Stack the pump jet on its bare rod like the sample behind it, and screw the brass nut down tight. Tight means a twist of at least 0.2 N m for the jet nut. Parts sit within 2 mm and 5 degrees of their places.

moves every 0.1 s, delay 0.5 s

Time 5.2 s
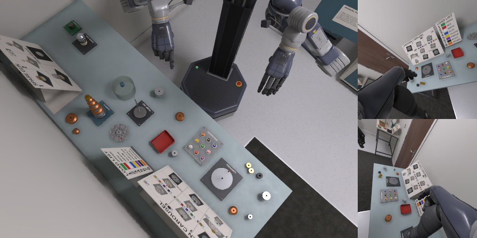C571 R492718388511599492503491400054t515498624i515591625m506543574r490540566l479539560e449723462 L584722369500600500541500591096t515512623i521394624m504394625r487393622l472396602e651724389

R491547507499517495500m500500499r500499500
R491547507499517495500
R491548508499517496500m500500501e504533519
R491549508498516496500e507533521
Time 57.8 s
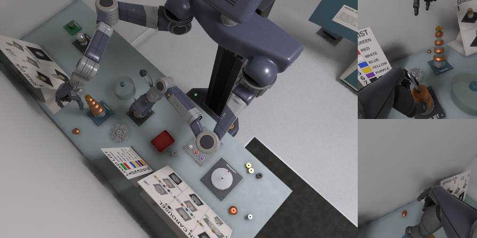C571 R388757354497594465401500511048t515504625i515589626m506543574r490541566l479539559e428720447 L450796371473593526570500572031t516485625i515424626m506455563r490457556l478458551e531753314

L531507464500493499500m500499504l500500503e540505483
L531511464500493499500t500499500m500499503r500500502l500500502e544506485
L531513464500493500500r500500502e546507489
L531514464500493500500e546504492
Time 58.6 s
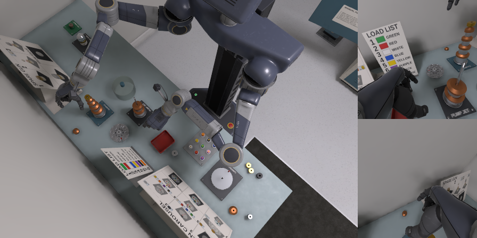C571 R388756354497594465401500511048t515504625i515589626m506543574r490541566l479539559e428720447 L471794347471593523562500579040t515491625i515416626m506456574r490459563l478460558e560753300

L527519469499493500500e538502506
L523517474499494499500r500501501e529503507
L517514480500495499500e520501506
L509508490500497500500
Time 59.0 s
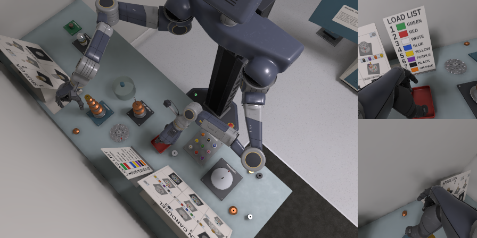C571 R388756354497594465401500511048t515504625i515589626m506543574r490541566l479539559e428720447 L484801331469593519553500585039t515491625i515416626m506456574r490459565l479461559e581755299

hold
L500500501
hold
hold
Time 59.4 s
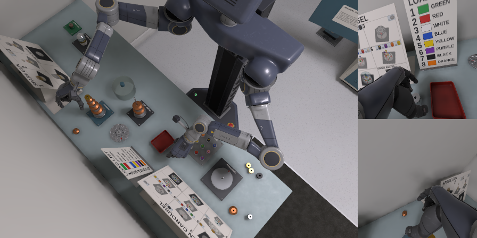C571 R388756354496594465401500511048t515504625i515589626m506543574r490541566l479539559e428720447 L495809317468593515544500590039t515491625i515416626m506456574r490460566l479461559e596756302

hold
hold
hold
L500499501
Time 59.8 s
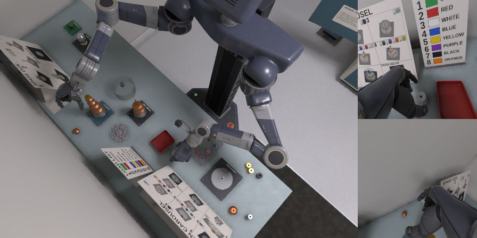C571 R388756354497594465401500511048t515504625i515589626m506543574r490541566l479539559e428720447 L496811316467593515542500591039t515491625i515416626m506456574r490460566l479461559e597756302

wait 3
L503508501500499500500t500496500i500504500
L504515502
L503516502i500505500
L502513501t500497500i500505500
L501507500t500497500i500505500
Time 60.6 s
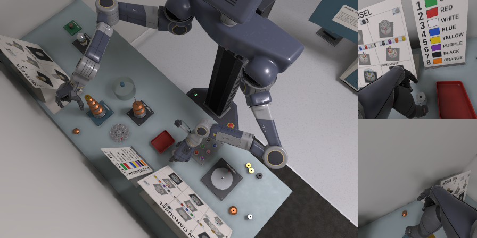C571 R388756354497594465401500511048t515504625i515589626m506543574r490541566l479539559e428720447 L496811316468593515542500591039t515491625i515416626m506456574r490460566l479461559e596756302

L501503500t500497500i500505500
Lt500496500i500505500
Lt500496500i500506500
L500500501t500495500i500506500
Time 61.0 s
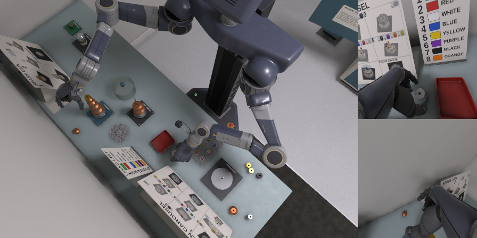C571 R388756354497594465401500511048t515504625i515589626m506543574r490541566l479539559e428720447 L497817316468593514541500591034t515487625i515420626m506456574r490460566l479461559e597760304

L500501501t500495500i500506500
L501501500t500495500i500506500
L501501500t500495500i500506500
Lt500495500i500506500
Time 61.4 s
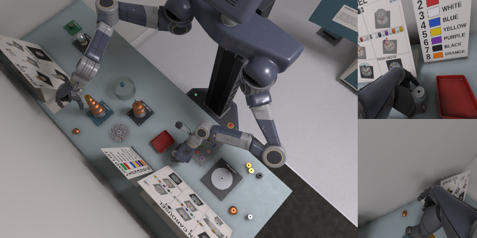C571 R388756354497594465401500511048t515504625i515589626m506543574r490541566l479539559e428720447 L497818316467593514541500591027t515483625i515427626m506456574r490460566l479461559e597761305

L501501501t500494500i500506500
Lt500494499i500506498r500500499
Lt501486496i502515495m500500497r500500497l500500498
Lt502478493i504522491
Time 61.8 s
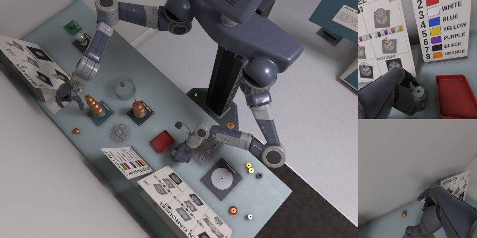C571 R388756354497594465401500511048t515504625i515589626m506543574r490541566l479539559e428720447 L497819316467593514541500591018t515478625i515434626m506456574r490460566l479461559e597761305

Lt502477492i504523491m500500497r500500497l501500497
L500497501t502476493i504524491m500500497r500500497e497496497
L500488501m500500497r500500497l501499498e497491495
L499479503t501476493i504523491m500500497r500500497l500500498e496489494
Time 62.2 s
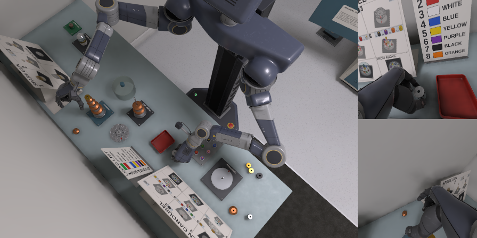C571 R388756354497594465401500511048t515504625i515589626m506543574r490541566l479539559e428720447 L497819316467593514541500591014t515476625i515436626m506456574r490460566l479461559e597761305

L493471510500502500500m500500497r500500497l500500498e488489492
L486466517500504500500e478489490
L482465523500505500500m500500497r500499497l500499498e470488489
L479466526500505500500e463489490
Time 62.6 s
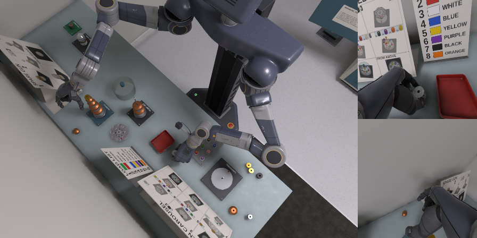C571 R388756354497594465401500511048t515504625i515589626m506543574r490541566l479539559e428720447 L497818316468593514541500591013t516475624i515437625m507456570r490460562l479461556e597759304

L478466527500505500500m500500497l500499498e460489492
L478466527500505500500e459487495
L478465527500506500500m500499498r500499499l500499499e458485498
L478466527500506500500e459485500
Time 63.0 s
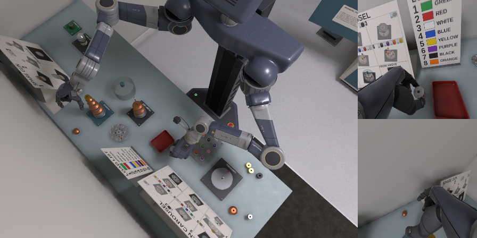C571 R388756354496594465401500511048t515504625i515589626m506543574r490541566l479539559e428720447 L492805321468593516545500590013t515475624i515437625m507456567r490460559l479460554e588754300

L477467528500505500500e458483502
L477467528500505501500r500499499e459483506
L476469529500505501500e460484509
L476471530500505500500e459483513
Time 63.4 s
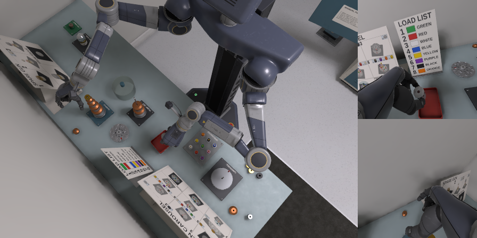C571 R388756354496594465401500511048t515504625i515589626m506543574r490541566l479539559e428720447 L482790333470594518552500586013t515475624i515437625m507456564r490459557l478459552e570748297

L474475532500505500500e460483515
L473479533500506501500e462485519
L473484533500506501500e465489521
L474490531501506500500e471493519
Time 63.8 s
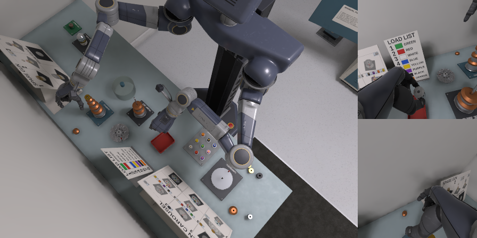C571 R388756354497594465401500511048t515504625i515589626m506543574r490541566l479539559e428720447 L471775346471593521558500581014t515475624i515437625m507455563r490458556l478458551e551741300

L479497526501505500500e478497516
L485500520500504501500
L493500510
hold
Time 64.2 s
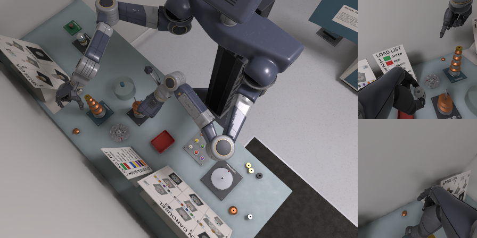C571 R388756354497594465401500511048t515504625i515589626m506543574r490541566l479539559e428720447 L459765360473594523565500576014t515475624i515437625m507455563r490458556l478458551e534734308

L502499500
hold
L502500500
L502504500
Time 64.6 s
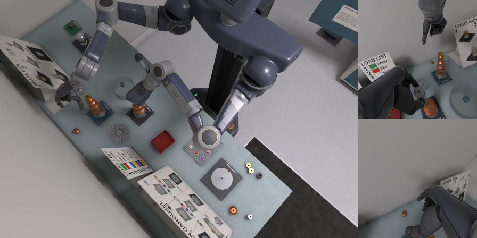C571 R388757354497594465401500511048t515504625i515589626m506543574r490541566l479539559e428720447 L450764371475593525570500571014t515475624i515437625m507455563r490458556l478458551e526733314

L502508499
L502510499
L502510500
L501510500500499500500
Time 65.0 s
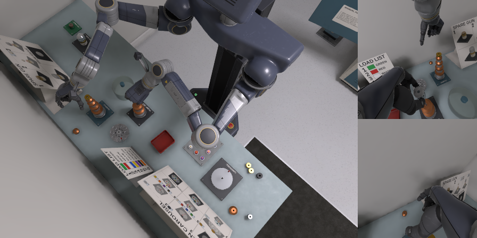C571 R388756354497594465401500511048t515504625i515589626m506543574r490541566l479539559e428720447 L450764371474593525570500571014t515475624i515437625m507455563r490458556l478458551e526733314

L501512500
L502519500e503507498
L502526500
L502531500
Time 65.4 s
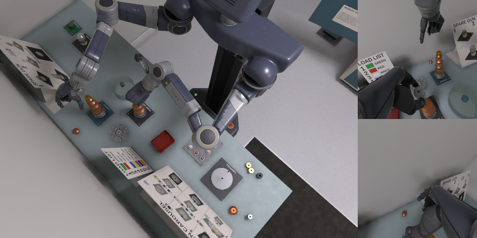C571 R388756354497594465401500511048t515504625i515589626m506543574r490541566l479539559e428720447 L450767371474593525570500571014t515475624i515437625m507455563r490458556l478458551e527736314

L502532500
L501526500
L501518500e502507500
L502509501
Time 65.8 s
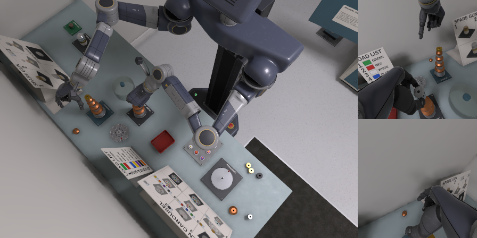C571 R388756354497594465401500511048t515504625i515589626m506543574r490541566l479539559e428720447 L450775371474593525570500572014t515475624i515437625m507455563r490458556l478458551e527739314

L502502500
hold
hold
Lt501487497i502512496
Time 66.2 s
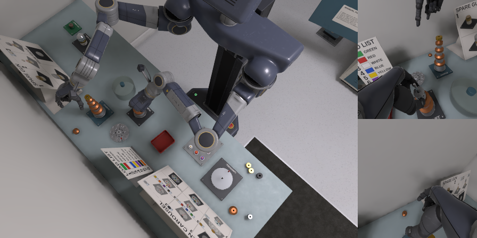C571 R388756354497594465401500511048t515504625i515589626m506543574r490541566l479539559e428720447 L450788371475593525570500572014t515475624i515437625m507455563r490458556l478458551e528746314

L502499500t500499500i500501500
Lt500502500i500499500
L503497498t500503500i500498500
L508492493t500504500i500497500
L515487486t500507500i500490500m500500502r500501502l500501501
L524485478500499500500t500514500i500483500m500499504r500503503l500502504e524494481
L531487472500496500500t500510500m500502508r500501506l500501503e531494478
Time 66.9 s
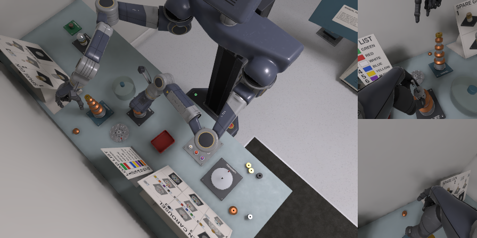C571 R388756354497594465401500511048t515504625i515589626m506543574r490541566l479539559e428720447 L450789371474593525570500572015t515476625i515436626m507455563r490458556l478458551e529746314

L534495467500492500500t500506500m500502508r500501504l501501506e535500480
L535503465500489500500t500501500m499501507r500501503e537505483
L536507465500487500500r500500502l501501504e538506485
L536508465500487500500r500500502e540505487
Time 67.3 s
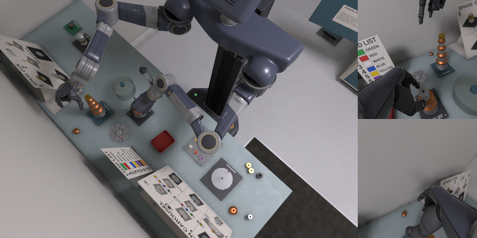C571 R388757354497594465401500511048t515504625i515589626m506543574r490541566l479539559e428720447 L455785366474593525569500572024t515482625i515430626m507455564r490459557l478459552e535744309

L536509464500487499500m500500501r500500502e542506490
L536509464500487499500r500500502e543505493
L535509464500487500500e546504495
L535509465500487500500e547504498
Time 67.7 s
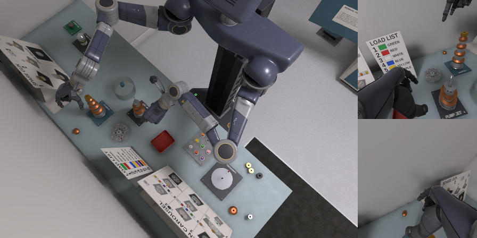C571 R388756354497594465401500511048t515504625i515589626m506543574r490541566l479539559e428720447 L469784351471593521559500581038t515490625i515418626m506457573r491461562l479461558e551745301

L535508465500487499500r499499501e545504502
L535508465499488499500e546500504
L535509465499488500500e547499508
L535509465500487500500e545500511
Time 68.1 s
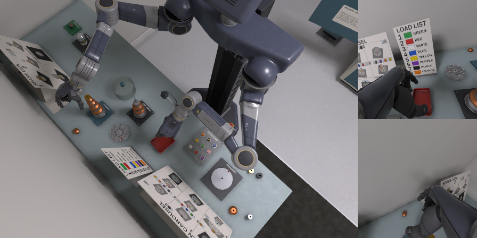C571 R388756354497594465401500511048t515504625i515589626m506543574r490541566l479539559e428720447 L485788335467593515542500591038t515490625i515418626m506456574r491461565l479461559e572748297

L536509465500487500500e543499514
L535508464499487499500e540499515
L535508464500487499500e536498517
L535509465500487500500e533496518
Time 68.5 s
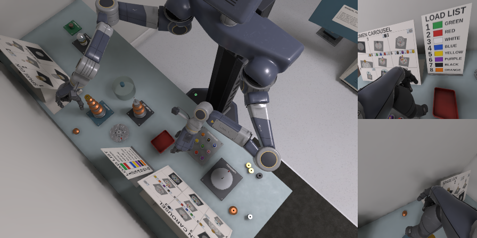C571 R388756354497594465401500511048t515504625i515589626m506543574r490541566l479539559e428720447 L500792318465593508523500597038t515490625i515418626m506456574r490460566l479461559e593748299

L535509465500487500500e529496518
L534508465500487500500e525499518
L535509465499487500500e521500517
L535510465499488500500e518500516
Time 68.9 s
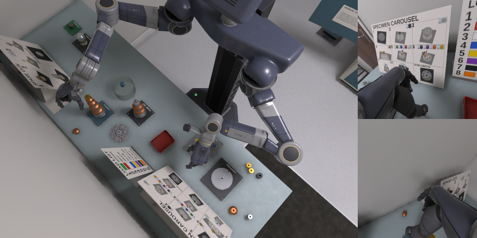C571 R388756354496594465401500511048t515504625i515589626m506543574r490541566l479539559e428720447 L516796302465594501503500600038t515490625i515418626m506456574r490460566l479461559e612748306

L534511465500488500500e513500513
L534511465500487499500e510502510
L534512466500487499500e506504508
L533513466499487500500e505505507
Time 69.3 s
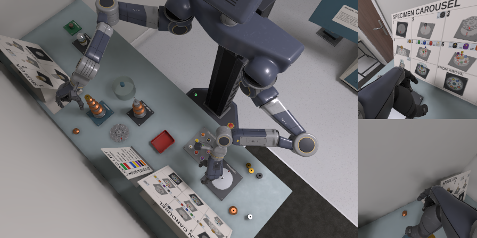C571 R388756354497594465401500511048t515504625i515589626m506543574r490541566l479539559e428720447 L531801285465593495483499599038t515490625i515418626m506456574r490460566l479461559e624747315

L533514467499487500500e502505504
L532514469500487500500e499507502
L527512473500489500500e498506500
L520509480499492500500e497505499
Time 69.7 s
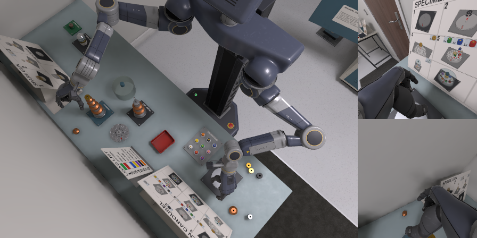C571 R388756354496594465401500511048t515504625i515589626m506543574r490541566l479539559e428720446 L547806269467594488465500594038t515490625i515418626m506456574r490460566l479461559e630747320

L510505490499495500500e497503498
hold
L501499501
hold
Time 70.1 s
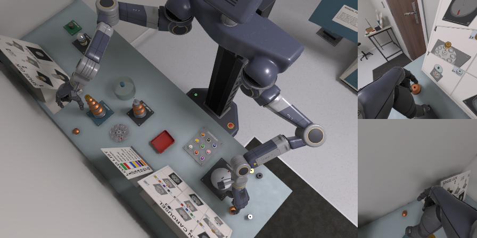C571 R388756354496594465401500511048t515504625i515589626m506543574r490541566l479539559e428720446 L561812254470594482447499585038t515490625i515418626m506456574r490460566l479461559e631750322

L501500501t500496500i500503500
L501508502t500495500i500505500m500500499
L502516504t500498500i500502500m501500500
L502517503t500494499i500507499m500500499
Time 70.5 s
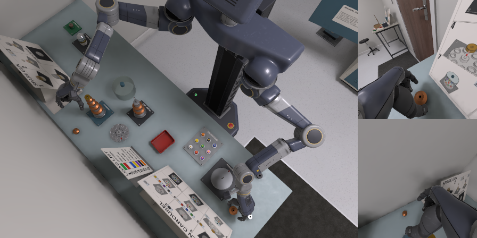C571 R388756354496594465401500511048t515504625i515589626m506543574r490541566l479539559e428720446 L565815250471593479442500582038t515490625i515418626m506456574r490460566l479461559e630750322

L501513502t500500499i500499500m500500501
L501506502t500501500
L500502502
L500502501
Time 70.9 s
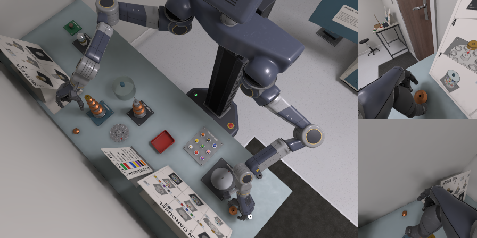C571 R388756354496594465401500511048t515504625i515589626m506543574r490541566l479539559e428720446 L565818250471594479442500581032t515486625i515421626m506456574r490460566l479461559e630753323

Li500498500
Lt499497500i500504500
L500500501t499496500i500505500
L500498501
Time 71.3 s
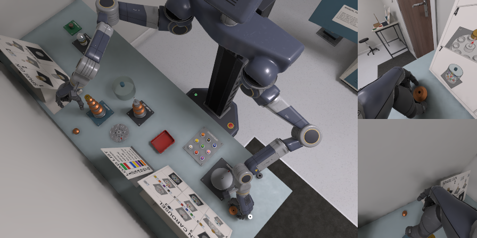C571 R388756354496594465401500511048t515504625i515589626m506543574r490541566l479539559e428720446 L566821250471593479442500581030t516484624i515422626m506456575r490460566l479461559e630755324

Lt499496500i500505500
L500499501t500496500i500505500
Lt500496500i500505500
L500498501t500496500i500506500
L500499501t500498499i500504499m500500499
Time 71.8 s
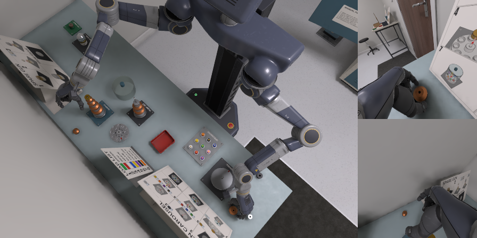C571 R388756354497594465401500511048t515504625i515589626m506543574r490541566l479539559e428720446 L566821250471594480442500581026t515482624i515425626m506456575r490460566l479461559e630755323

Lt501491498i501510497m500500497r500500498l500500499
Lt501484497i502515496r500500497l500500497
Lt501482496i502516496m500500497l501500497
Lt501482496m500500497r500500497
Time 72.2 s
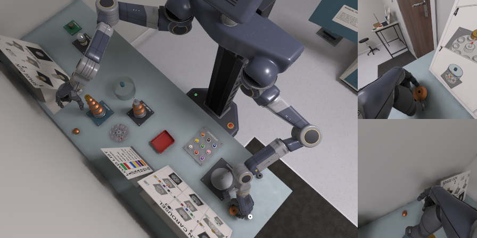C571 R388756354496594465401500511048t515504625i515589626m506543574r490541566l479539559e428720446 L566821250471594479442500581022t515479625i515429626m506456575r490460566l479461559e630755323

Li501517496m500500497r500500497l501499498
L500497501m500500497l501499498e498496496
L499488502i502517495m500500497r500500497l500500498e500491496
L497479505500501500500m500500497r500499497l500500498e502489497
L488475514500504500500e503489498
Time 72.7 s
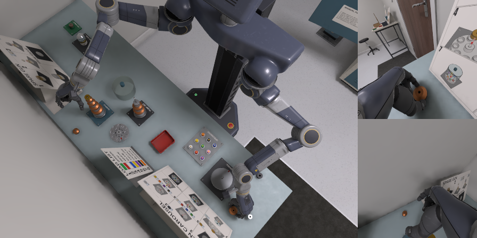C571 R388756354496594465401500511048t515504625i515589626m506543574r490541566l479539559e428720446 L565821250471594479442500581020t515478624i516431625m506456571r490460563l479461557e630755323

L478475525500508500500m500500497r500499498l500499498e501489497
L471478531500511500500e499492496
L468481534500512500500e495494493
L468482535500512500500m500499498r500499499l500499499e493494491
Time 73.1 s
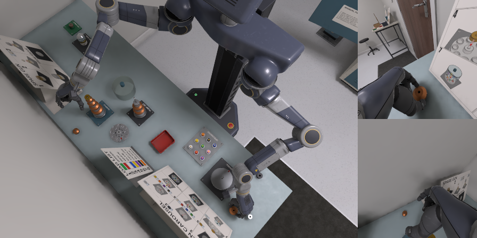C571 R388756354496594465401500511048t515504625i515589626m506543574r490541566l479539559e428720446 L565818251471594479442500582020t515478624i515431625m506456568r490460560l479460554e631752323

L468482535500512500500e491494489
L467482535500512500500e487495486
L468482535500511500500r500499499e484496484
L468482535501511501500e482498484
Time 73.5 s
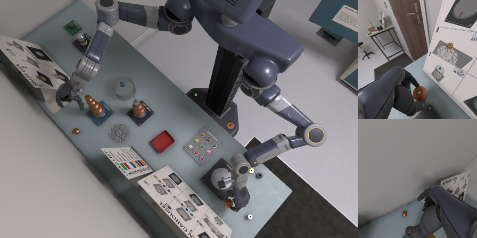C571 R388756354496594465401500511048t515504625i515589626m506543574r490541566l479539559e428720446 L555808262469594483453500588020t515478624i515431625m506456564r490459558l478459552e631748321

L467482534501512501500e479497482
L467482534500512500500e475496479
L468482535500512500500e470496479
L468482535500512500500e467496479
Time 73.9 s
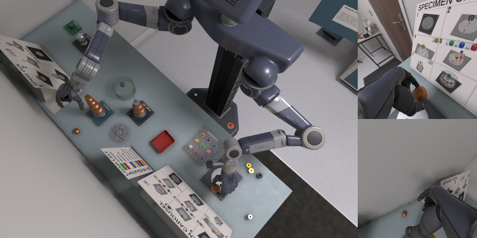C571 R388756354496594465401500511048t515504625i515589626m506543574r490541566l479539559e428720446 L540800277467594489470501595020t515478624i515431625m506455563r490458557l478459551e626745316

L467483535500512500500e462495479
L467483535500512500500e458496481
L468482534500512500500e456496484
L468482535501511501500e454495487
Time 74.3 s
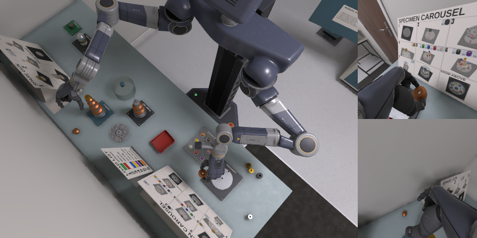C571 R388756354496594465401500511048t515504625i515589626m506543574r490541566l479539559e428720446 L525792293465594495488500599020t515478624i515431625m506455563r490458556l478459551e615744307

L468482535501511501500e453494490
L468482534500512500500e452491493
L467482534500512500500e452491496
L467482535500512500500e453490499
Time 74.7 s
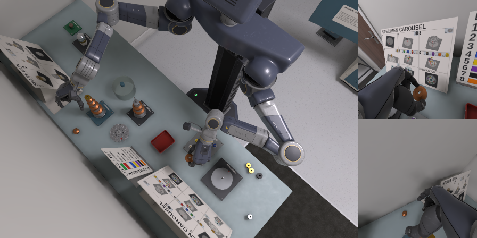C571 R388756354496594465401500511048t515504625i515589626m506543574r490541566l479539559e428720446 L510785308465594502506500600020t515478624i515431625m506455563r490458556l478459551e597742299

L467483535500511500500e453489503
L467484535500511501500e455490507
L467486535500511501500e457493510
L467488535500512501500e460492513
